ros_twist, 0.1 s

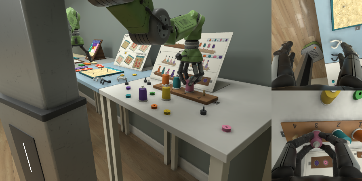R 447 -222 63, 0 0 -100, 31 95 0, 11, tips 19 -14 145, 18 13 145, -18 13 145, -18 -14 145. L 361 442 136, 0 0 -100, 86 -52 0, 126, tips 18 74 147, 18 -74 147, -18 -74 147, -18 74 147. Base. Camera -327 -481 297, 77 56 -32, 58 -82 -5

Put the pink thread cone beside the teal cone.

right_twist: {linear: {x: 0.000, y: 0.000, z: 0.000}, angular: {x: 0.00, y: 0.00, z: 0.00}}
right_gripper: {position: 0.034}
right_thumb: {thumb_x: 0.007, thumb_y: -0.019, thumb_z: 0.004}
right_index: {index_x: 0.000, index_y: 0.018, index_z: -0.001}
right_middle: {middle_x: 0.000, middle_y: 0.026, middle_z: 0.000}
right_ring: {ring_x: 0.000, ring_y: -0.019, ring_z: 0.000}
left_twist: {linear: {x: 0.000, y: 0.000, z: 0.000}, angular: {x: 0.00, y: 0.00, z: 0.00}}
left_gripper: {position: 0.126}
left_thumb: {thumb_x: 0.000, thumb_y: 0.000, thumb_z: 0.000}
left_index: {index_x: 0.000, index_y: 0.000, index_z: 0.000}
left_middle: {middle_x: 0.000, middle_y: 0.000, middle_z: 0.000}
left_ring: {ring_x: 0.000, ring_y: 0.000, ring_z: 0.000}
cmd_vel: {linear: {x: 0.000, y: 0.000}, angular: {z: 0.00}}
